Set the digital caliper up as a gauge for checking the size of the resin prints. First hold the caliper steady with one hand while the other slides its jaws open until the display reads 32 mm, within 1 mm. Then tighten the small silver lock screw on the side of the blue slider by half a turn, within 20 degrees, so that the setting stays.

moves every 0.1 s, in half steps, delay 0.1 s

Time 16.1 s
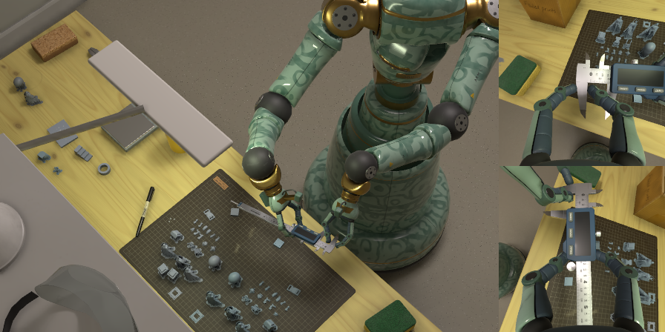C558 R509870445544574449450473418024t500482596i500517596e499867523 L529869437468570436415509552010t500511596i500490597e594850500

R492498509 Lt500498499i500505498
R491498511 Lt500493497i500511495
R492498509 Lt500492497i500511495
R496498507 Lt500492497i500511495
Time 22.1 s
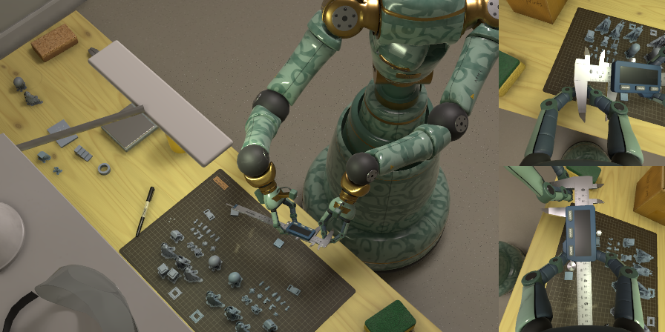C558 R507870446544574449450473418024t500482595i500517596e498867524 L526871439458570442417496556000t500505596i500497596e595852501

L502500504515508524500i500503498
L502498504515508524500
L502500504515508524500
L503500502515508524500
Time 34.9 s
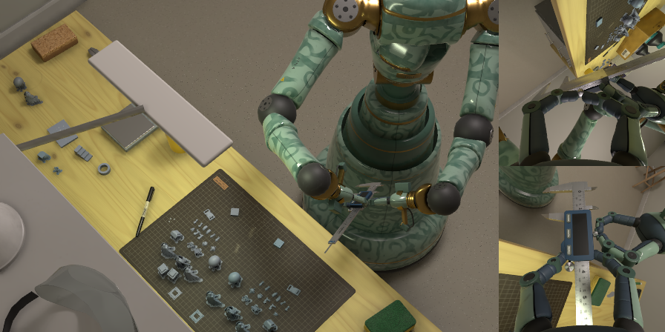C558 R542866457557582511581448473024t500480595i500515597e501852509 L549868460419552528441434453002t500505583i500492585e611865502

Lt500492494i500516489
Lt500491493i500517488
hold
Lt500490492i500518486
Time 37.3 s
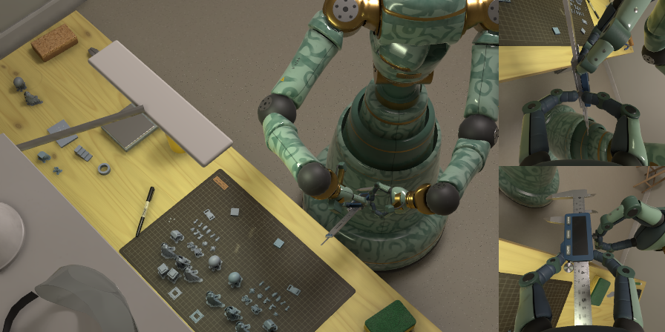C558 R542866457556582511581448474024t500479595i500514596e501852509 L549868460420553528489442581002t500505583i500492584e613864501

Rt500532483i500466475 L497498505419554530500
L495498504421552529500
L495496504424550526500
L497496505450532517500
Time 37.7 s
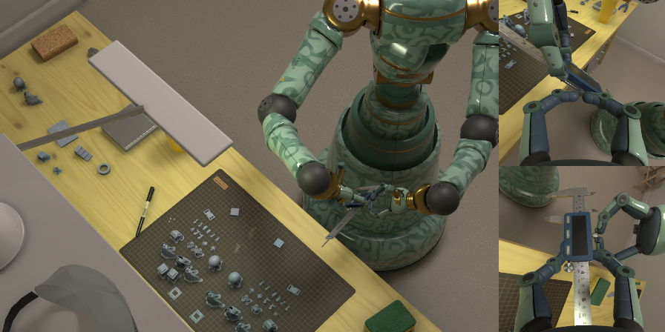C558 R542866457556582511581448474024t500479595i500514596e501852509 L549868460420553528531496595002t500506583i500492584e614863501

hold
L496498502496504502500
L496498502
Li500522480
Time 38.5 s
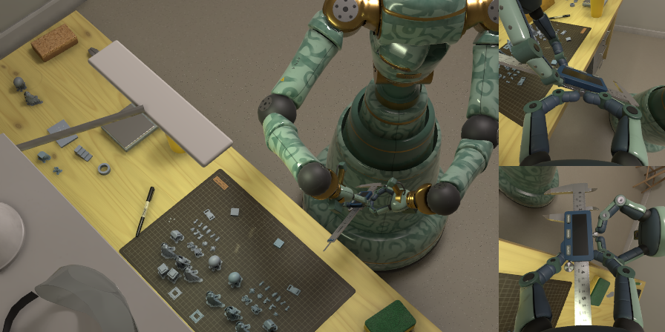C558 R543866457556582511581448474024t500479595i500515596e501852509 L550868460420553528540512591002t500507584i500493584e615863501

Ri500464474 L508494503519486493500
Ri500463473 L506496502543472486500
L504496501565456479500t500502500
L504496501574450475500t500501501
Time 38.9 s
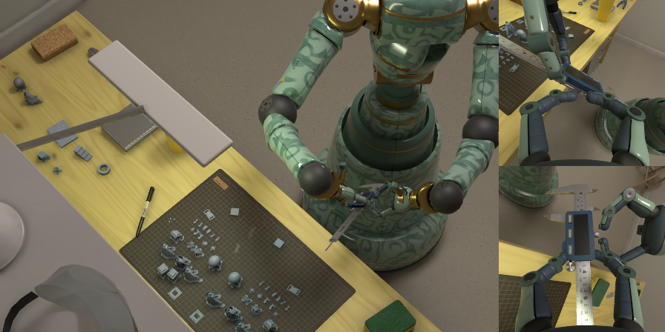C558 R543866457557582511581447474024t500481595i500516597e501852509 L551867460420553527525488596008t500509584i500491584e616863501

L503498502577450475500
L502498504579448476500e498498496
L501498503578448473500
L503498502578448473500
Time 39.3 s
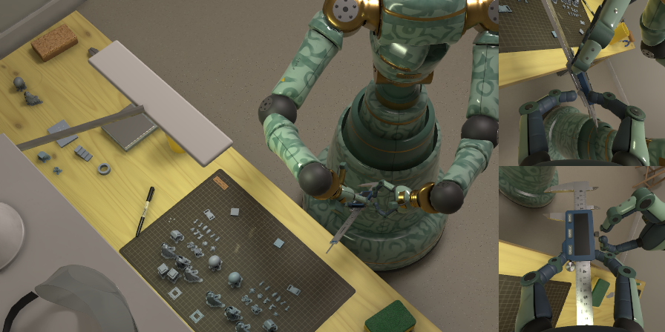C558 R543866457557582511581447474024t500481595i500516597e501852509 L551867460419553527484436575009t500510585i500490584e615864501

L502498504577448475500
L499500504577448475500
L498500503574452475500
L498500503560462482500
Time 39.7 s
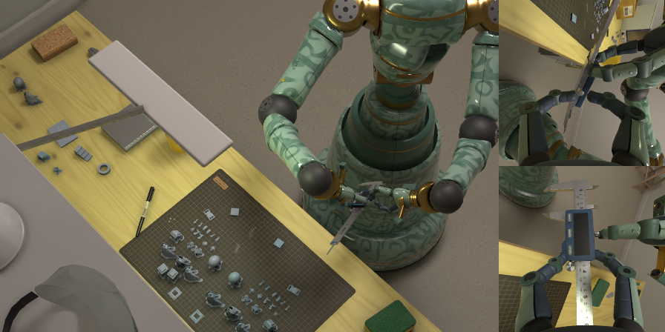C558 R543866457557582511581447474024t500481595i500516597e501852509 L550867460420553527450415518009t500510585i500490584e614864501

L499500504539474488500
L501500503520486492500
hold
hold
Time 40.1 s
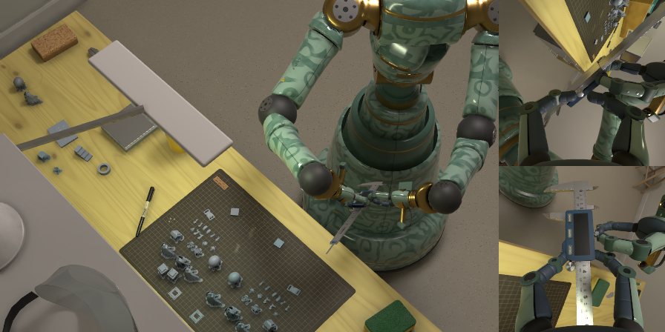C558 R543866457557582511581447474024t500481595i500516597e501852509 L550867460420553527442419488009t500510585i500490584e613865502

L502498504
Lt500495500i500504501
L502500504502500501500
L504500505503500502500t500495500i500505500
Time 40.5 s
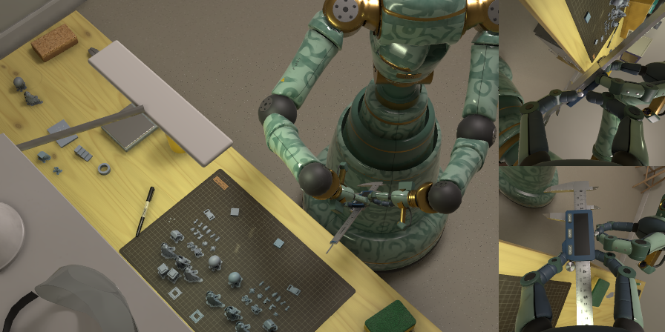C558 R543866457557582511581447474024t500481595i500516597e501852509 L550867460420553527442419488006t500508585i500491585e613865502

L502500504t500499500i500501500
L501500503t500497497i500507496
hold
Lt500496497i500507496
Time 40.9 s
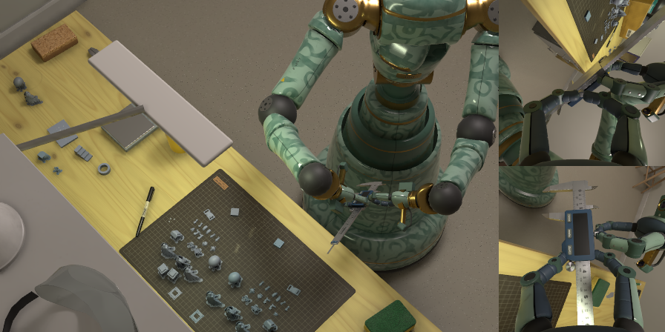C558 R543866457556582511581448474024t500481595i500516597e501852509 L550868460419552528443419487002t500506584i500493585e613865502

hold
Ri500463471
hold
hold
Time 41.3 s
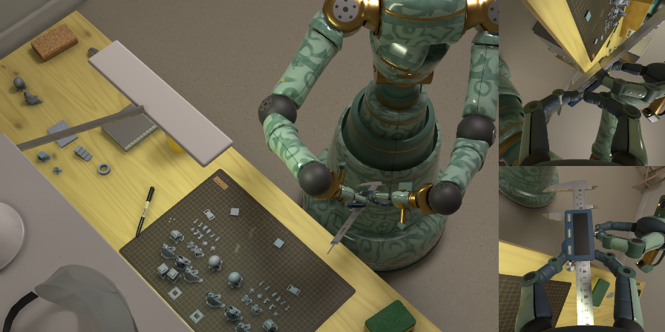C558 R543866457556582511581448474024t500481595i500516597e501852509 L550868460419552528443419487002t500507584i500493585e613865502

hold
hold
hold
hold
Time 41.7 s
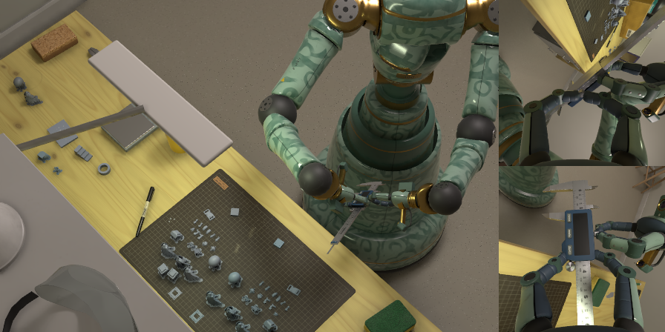C558 R543866457556582511581448474024t500481595i500516597e501852509 L550868460419552528443419487002t500507584i500493585e613865502

hold
L499500504
hold
hold
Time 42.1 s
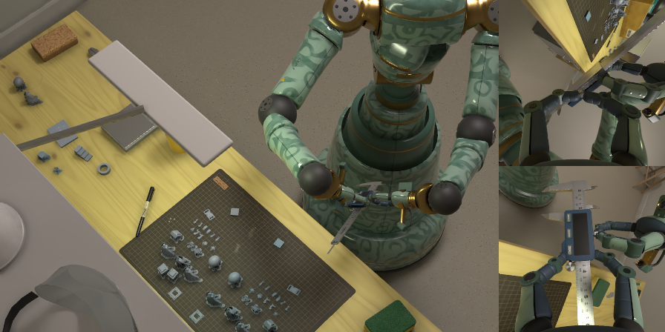C558 R543866457556582511581448474024t500480595i500516597e501852509 L550868460419552528443419487002t500506584i500493585e613865502

Li500508496
Lt500495497i500509494
hold
Lt500494496i500511493
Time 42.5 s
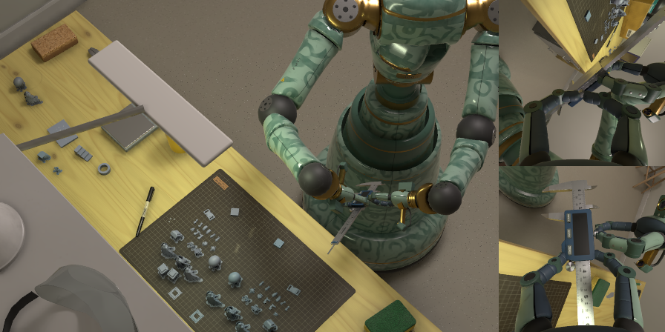C558 R543866457556582511581448474024t500481595i500516597e501852509 L550868460419552528443419487002t500506584i500493585e613865502

hold
L499500504t500493496i500512492
Lt500492495i500513491
Li500514490
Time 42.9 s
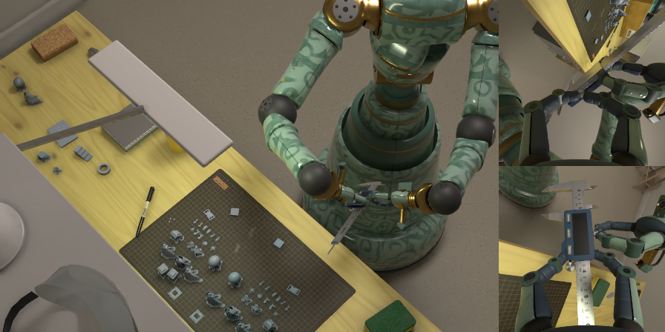C558 R543866457556582511581448474024t500480595i500516597e501852509 L550868460419552528443419487002t500506584i500493585e613865502

hold
Lt500491494i500516489
Lt500490493i500516487
hold
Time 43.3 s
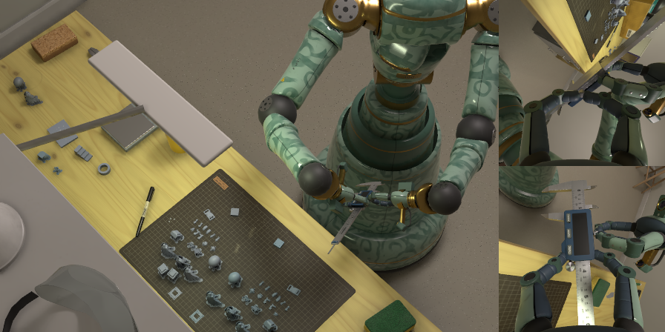C558 R543866457556582511581448474024t500480595i500516597e501852509 L550868460419552528443419487002t500506584i500493585e613865502

L501498503496504502500t500489492i500518486
L501498503474518509500
L499498504450532517500t500488491i500519484
L499498504435540521500
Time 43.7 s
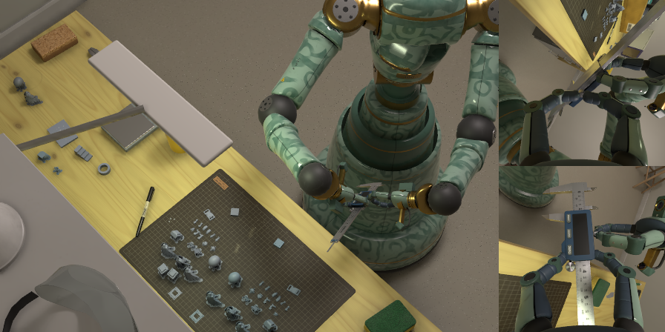C558 R543866457556582511581448474024t500480595i500516597e501852509 L550868460419552528446416502002t500506584i500493585e613865502

L499500504438540521500t500488490i500520482
L501500503459526514500
Lt500487489i500521480
L499498504
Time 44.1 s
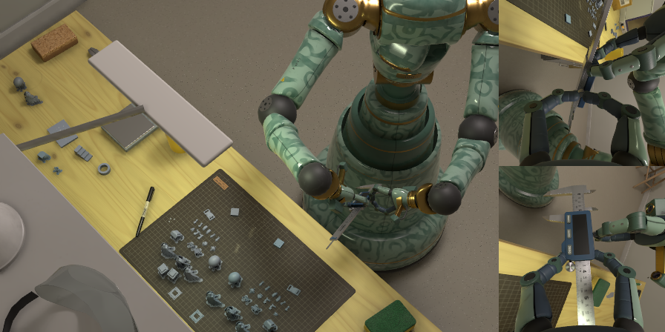C558 R543866457556582511581448474024t500480595i500516597e501852509 L550868460419552528461418542002t500506584i500493585e614865502

Lt500486488i500522478
hold
hold
L499500504468520512500i500523477
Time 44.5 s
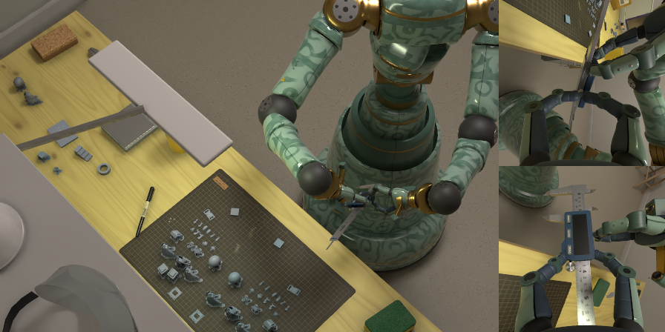C558 R543866457556582511581448474024t500480595i500516597e501852509 L550868460419552528461418542002t500506584i500493585e614865502

L499498504437542523500
L499498504424550526500
L499498504422550527500
L499498504422550527500
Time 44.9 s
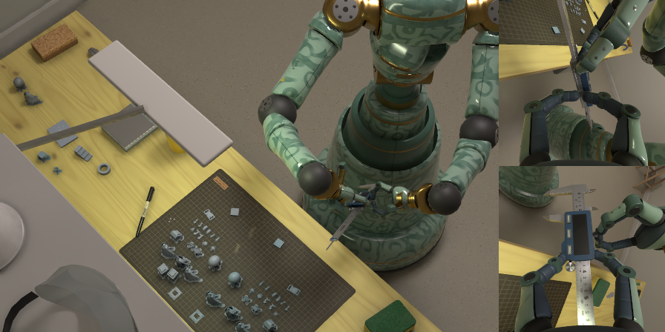C558 R543866457556582511581448474024t500480595i500516597e501852509 L550868460419552528489441580002t500506584i500493585e614864501

L499498504427548526500
L499500504453530516500
L499500504481512507500
hold
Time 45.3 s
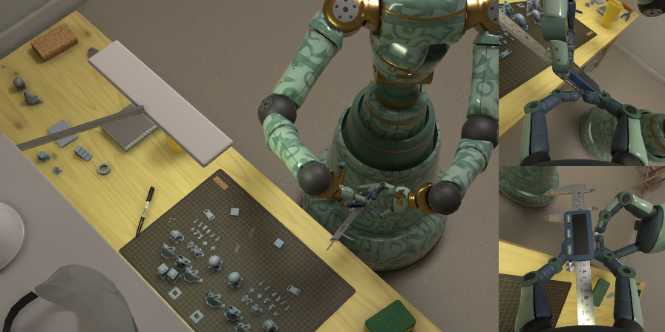C558 R543866457556582511581448474024t500480595i500516597e501852509 L550868460419552528519479596002t500506584i500493585e615864501

hold
L499498504481512507500
L499498504468520512500
L499498504476516508500
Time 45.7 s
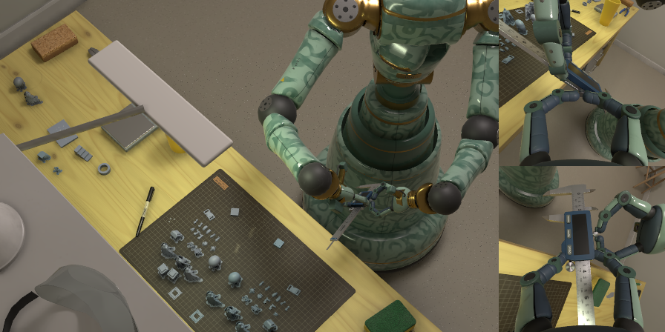C558 R543866457556582511581448474024t500480595i500516597e501852509 L550868460419552528525488596002t500506584i500493585e615864501

hold
L499498504497502501500
hold
L501500503496502502500
